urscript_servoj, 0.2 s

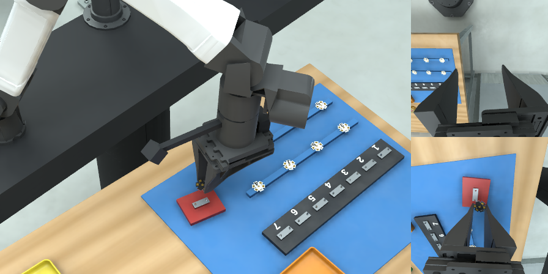R joints 31 26 97 58 90 -41, 364 -149 47, -1 -2 -100, -96 29 1, 19. L joints 0 4 90 86 88 0, 305 296 199, 1 -4 -100, 0 100 -4, 75. Camera 781 -595 874, -44 47 -76, 71 71 3
servoj([0.5497, 0.4607, 1.6843, 1.0152, 1.5794, -0.7233]) # right
rq_move(190) # right
servoj([-0.0082, 0.0722, 1.5681, 1.4941, 1.5337, -0.0037]) # left
rq_move(0) # left

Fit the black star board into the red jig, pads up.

servoj([0.5247, 0.4627, 1.7047, 0.9821, 1.5789, -0.7472]) # right
rq_move(196) # right
